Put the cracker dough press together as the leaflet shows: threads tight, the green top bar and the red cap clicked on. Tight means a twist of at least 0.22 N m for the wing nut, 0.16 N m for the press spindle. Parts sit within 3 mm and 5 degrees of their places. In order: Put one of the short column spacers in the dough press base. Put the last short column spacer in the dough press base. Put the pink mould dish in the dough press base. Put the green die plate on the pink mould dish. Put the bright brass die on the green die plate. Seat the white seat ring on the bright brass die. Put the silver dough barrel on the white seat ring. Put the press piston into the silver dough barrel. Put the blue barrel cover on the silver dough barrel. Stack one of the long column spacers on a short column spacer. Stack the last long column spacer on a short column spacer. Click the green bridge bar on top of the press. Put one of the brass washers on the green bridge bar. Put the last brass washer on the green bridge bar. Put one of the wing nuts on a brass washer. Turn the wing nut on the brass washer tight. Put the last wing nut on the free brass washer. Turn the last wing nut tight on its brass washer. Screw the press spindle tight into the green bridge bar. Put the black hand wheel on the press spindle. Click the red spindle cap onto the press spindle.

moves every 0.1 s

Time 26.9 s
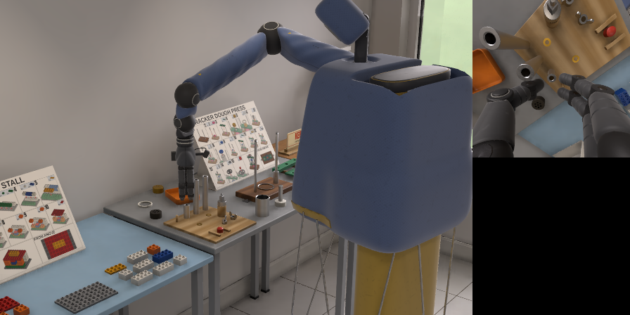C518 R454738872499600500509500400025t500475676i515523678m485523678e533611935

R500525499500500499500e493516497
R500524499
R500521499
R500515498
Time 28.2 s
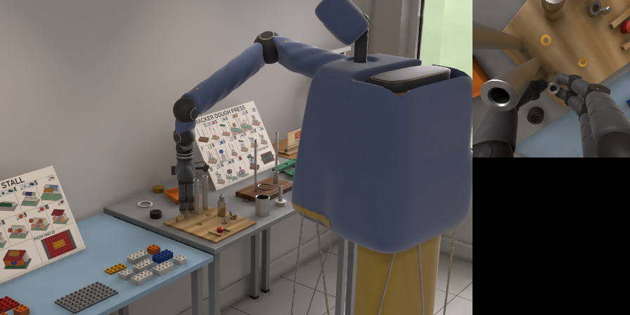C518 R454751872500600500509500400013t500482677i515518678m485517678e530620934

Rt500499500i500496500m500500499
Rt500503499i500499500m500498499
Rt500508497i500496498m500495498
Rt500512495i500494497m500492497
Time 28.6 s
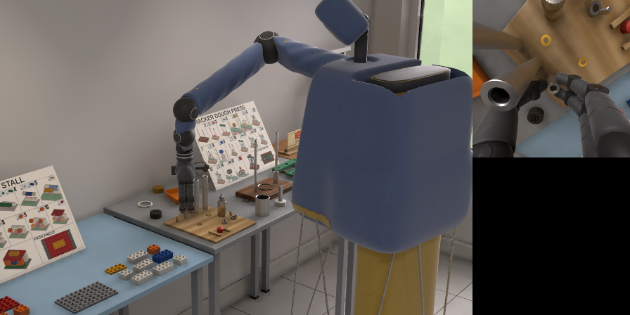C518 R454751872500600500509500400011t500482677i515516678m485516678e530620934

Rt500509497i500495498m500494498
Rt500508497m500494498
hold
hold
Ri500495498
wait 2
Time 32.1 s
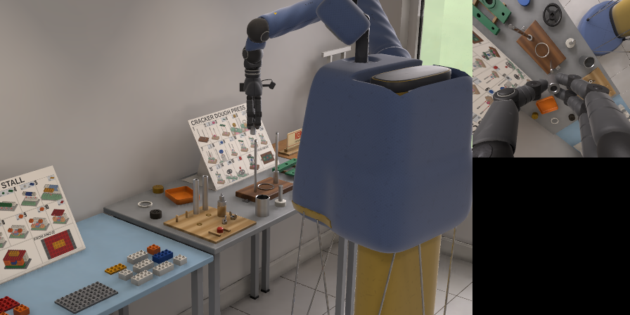C518 R515689929500600500508500400010t500483677i515516678m485515678e614573961

R503502500498500500500
R503503500498500500500
R503503500498500500500
R503502499498500500500
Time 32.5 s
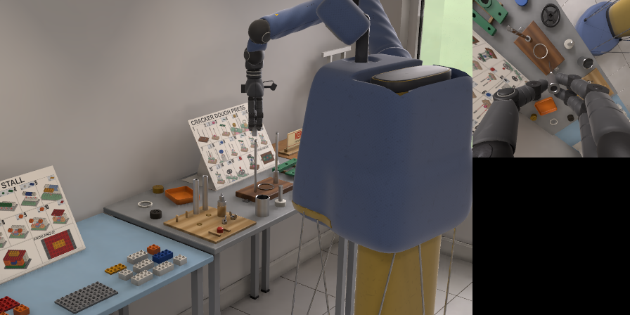C518 R516691929500600497508497400010t500483677i515516678m485515678e616575963

R503502499498500500500
R502503499498500500500
R502503500498500499500
R501503499
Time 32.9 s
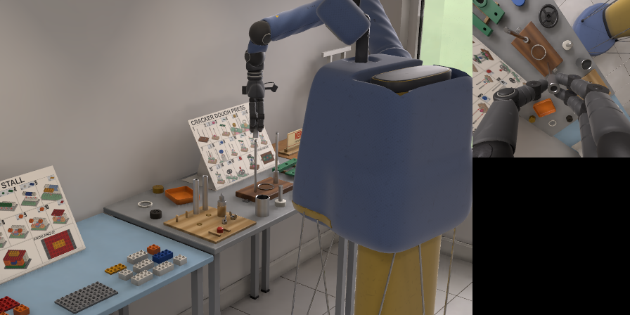C518 R517693929501600493508493401010t500483677i515516678m485515678e617577964

R501502498
R501502498
R500502499
R500503499
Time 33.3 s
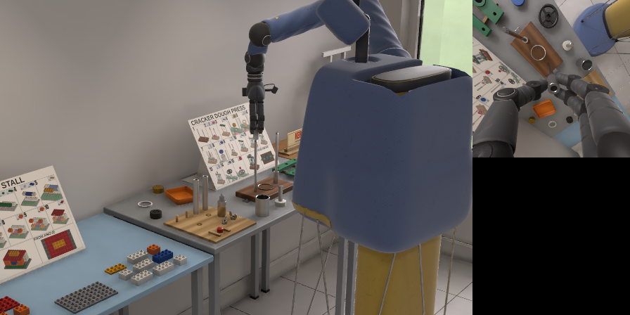C518 R517695929501600493508493401010t500483677i515516678m485515678e617578965

R500503499
R500503498
R500503498
hold
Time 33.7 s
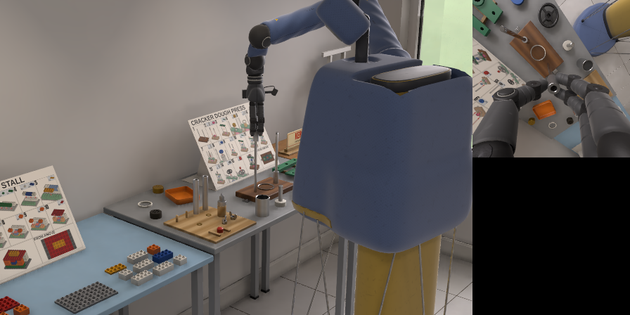C518 R517696929501600493508493401010t500483677i515516678m485515678e616579965

hold
hold
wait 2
R499499498
hold
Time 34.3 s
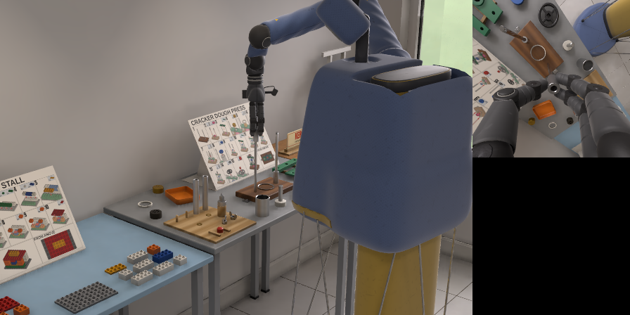C518 R517696929501600493508493401010t500483677i515516678m485515678e616579965

R500498498
hold
hold
R500509498
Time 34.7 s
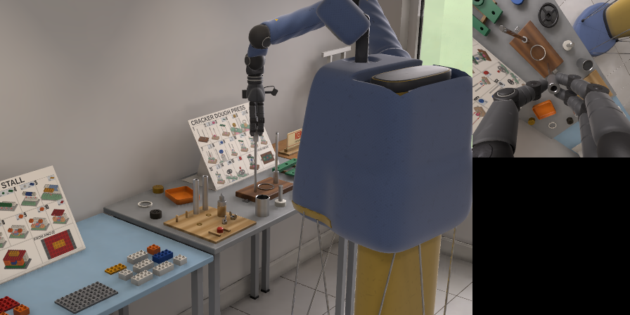C518 R517696929501600493508493401010t500483677i515516678m485515678e616579965

R500520499500500501500e499513506
R500527499499500505500e510520511
R501529499499501510500t500509496i500493497m500493497e524528515
R503530499499501514500t500510496i500492497m500492497e537535517
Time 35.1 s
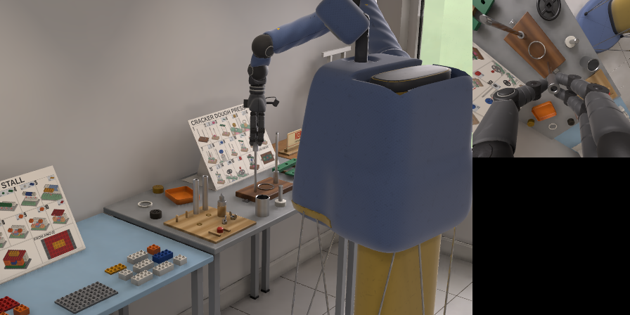C518 R517708930494600492508493401010t500483677i515516678m485515678e620587969

R504529498499501517500t500511495i500491497e547540517
R504527498498501518500i500492497m500491497e550541514
R503528498498502517500
R503530498499502516500
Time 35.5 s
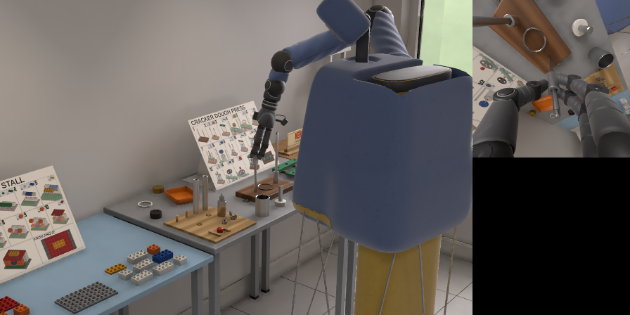C518 R518721930470595490508492401009t500484676i515515677m485515679e638603975

R502532498499501513500
R501538498499500508500e520538506
R501543498e505532505
R500539498500500502500e500528504
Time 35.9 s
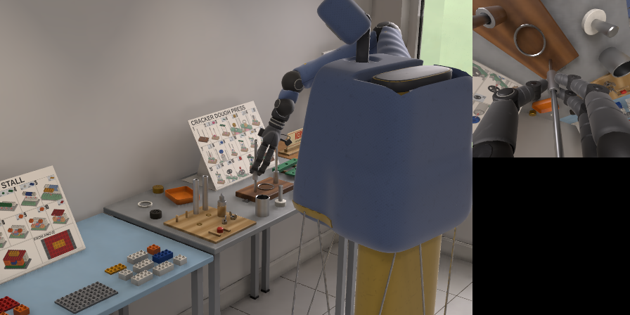C518 R518737930459591489509492401009t500483676i515515676m485516679e645619978

R501532498e501524503
R501522498
R501513498
R501505498i500494499
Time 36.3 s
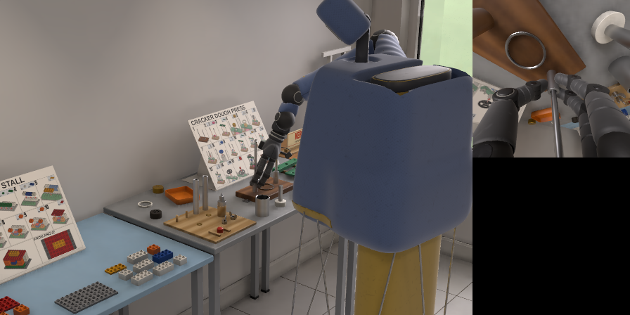C518 R518748930459590490508492401009t500483676i515515676m485515679e644625979

hold
hold
R500499499
Rm500490495
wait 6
Rt500510496i500495499
R500499498t500505498i500497499m500495498
Rt500499500i500500501m500501500
Rt500499500i500502500m500502500
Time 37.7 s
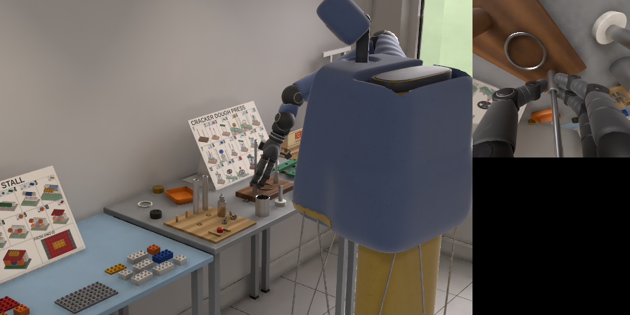C518 R518748930459590490508492401011t500482676i515515677m485516679e644626979

R500498498t500498500i500503500m500503500
Rt500497500i500504500m500504500
R500497499t500491500i500510501m500510500
R504489500t500491500m500509499
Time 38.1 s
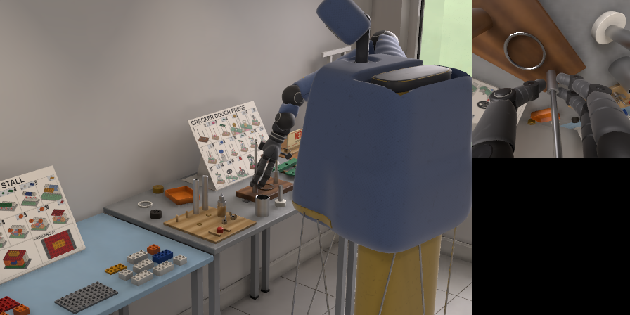C518 R518748929458590489508492401018t500479676i515519677m485520679e644626979

R508480501t500494500i500506501m500505499
R511475501
R511474500t500496500i500504500m500504500
R510478497500498498500t500488500i500512500m500512500e510486496
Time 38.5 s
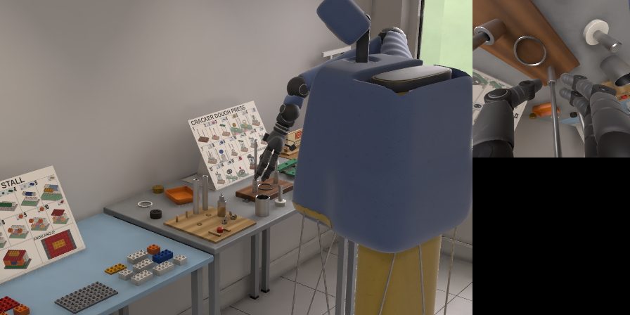C518 R522738930458590490508493401033t500471677i515527678m485527678e652622978

R508483494501496497500t500485500i500516500m500515500e501484497
R506480496502492493500
R505475501503489490500
R503474515504488490500
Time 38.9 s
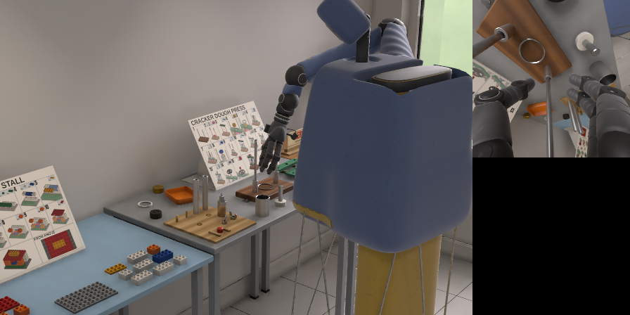C518 R526730930467594488519494402062t500457677i515542678m485541678e648612977

R504477529504488491500
R511484539503491492500e501482495
R520492543503494492500e509488496
R532501540503498493500e519497497
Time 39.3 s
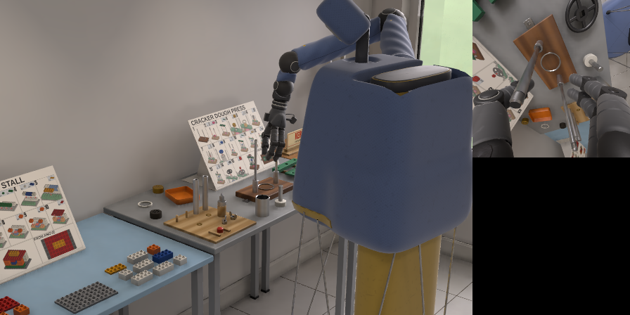C518 R530723943479597489531496405063t500456677i515542678m485542678e649604974

R540507534503502494500e527504497
R544511529504504495500e534515498
R547514527503504495500e537526498
R549516527503505495500
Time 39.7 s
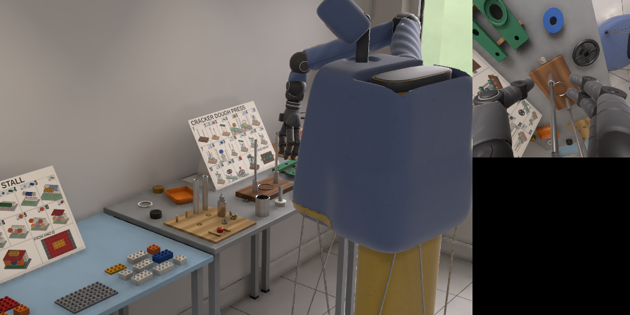C518 R548727958486599493528497404063t500456677i515542678m485542678e664609973

R549516527503505495500
R548516526502505495500
R548517526502506495500e533514492
R549517527502506495500e533511490
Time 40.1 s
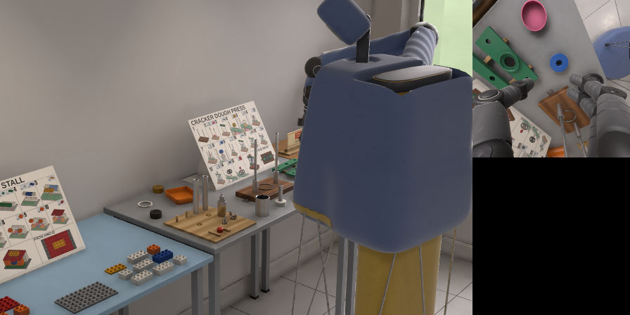C518 R572736972493600496519498402063t500456677i515542678m485542678e681617970

R549515527503506495500e533512489
R546515525502505496500e530515489
R541513522502505496500e524513491
R531510517502504497500e517510493
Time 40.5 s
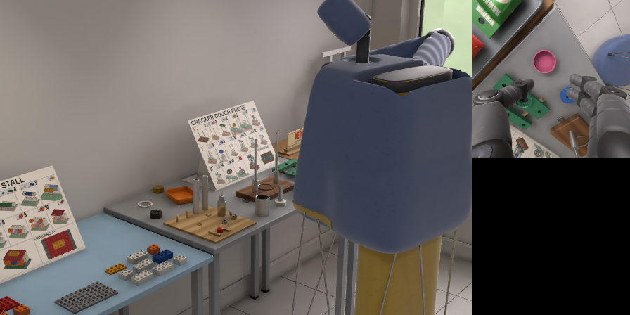C518 R592743984498600499511499401063t500456677i515542678m485542678e694622965

R520506511501503498500
R510502505
R503499500501500499500
hold
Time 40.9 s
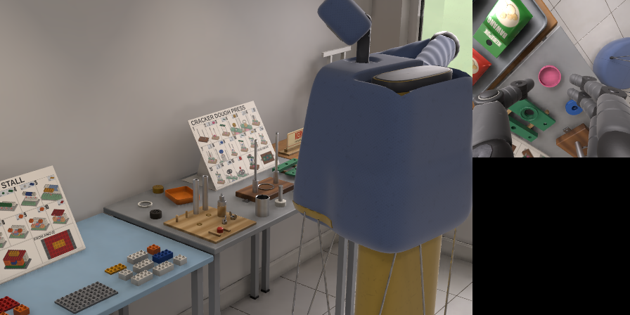C518 R598745987499600499509500400063t500456677i515542678m485542678e698624963

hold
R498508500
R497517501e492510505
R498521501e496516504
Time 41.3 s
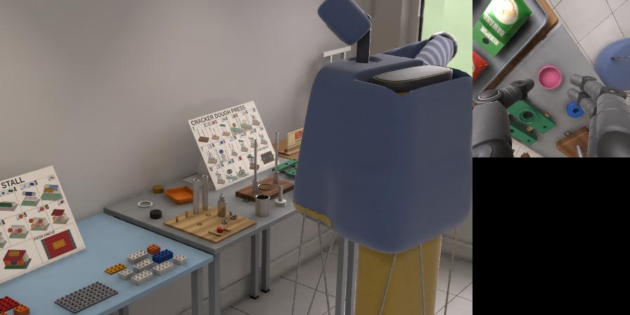C518 R597749988500600500509500400063t500456677i515542678m485542678e696625965

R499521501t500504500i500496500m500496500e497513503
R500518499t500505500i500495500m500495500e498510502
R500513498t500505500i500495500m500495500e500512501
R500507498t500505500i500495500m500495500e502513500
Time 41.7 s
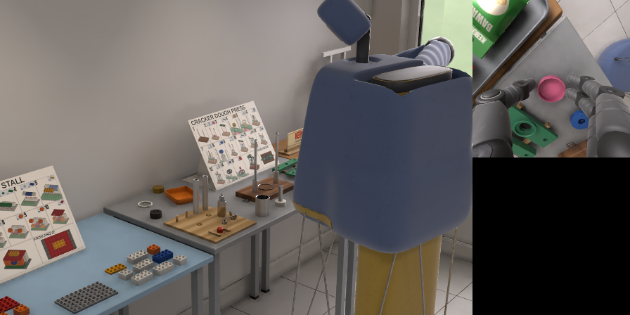C518 R597758988500600500509500400055t500460677i515538678m485538678e694630966

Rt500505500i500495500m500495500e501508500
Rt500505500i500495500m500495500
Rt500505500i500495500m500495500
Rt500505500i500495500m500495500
